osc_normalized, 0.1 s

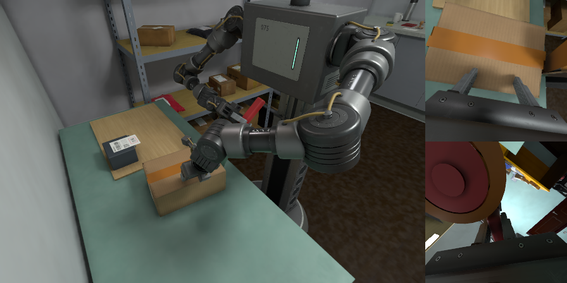R 277 22 224, 11 99 9, -71 14 -70, 22. L 517 31 120, -10 -53 -84, -98 19 0, 79. Base. Camera 797 508 695, -47 -63 -62, -79 61 -2

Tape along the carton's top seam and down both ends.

[0.046, -0.007, 0.035, 0.026, 0.081, -0.011, 1.00, 0.000, 0.000, 0.000, 0.000, 0.000, 0.000, -0.45, 0.000, 0.000, 0.000]
